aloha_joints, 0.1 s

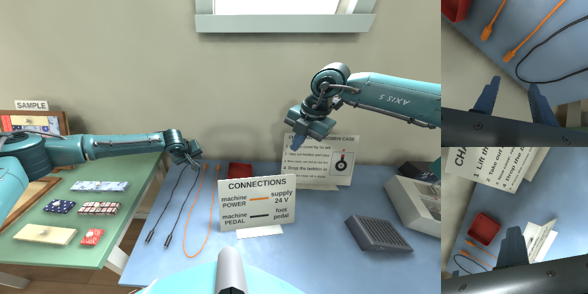R joints 105 46 -96 97 -85 89 99, 503 -218 240, 13 1 -99, -74 -66 -11, 0. L joints 85 38 -102 95 57 -54 -84, 588 144 90, 53 -13 -84, -34 87 -35, 44. Torso joints 310. Base. Head 3 38. Camera 116 4 531, 79 4 -61, 5 -100 0
[1.488, 0.664, -1.774, 1.650, 0.997, -0.945, -1.468, 0.40, 1.830, 0.810, -1.667, 1.697, -1.476, 1.546, 1.733, 0.00, 0.310, 0.000, 0.000, 0.000, 0.050, 0.662]

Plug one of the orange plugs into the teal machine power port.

[1.500, 0.585, -1.836, 1.609, 0.889, -0.927, -1.624, 0.40, 1.830, 0.811, -1.667, 1.697, -1.476, 1.546, 1.733, 0.00, 0.310, 0.000, 0.000, 0.000, 0.050, 0.662]
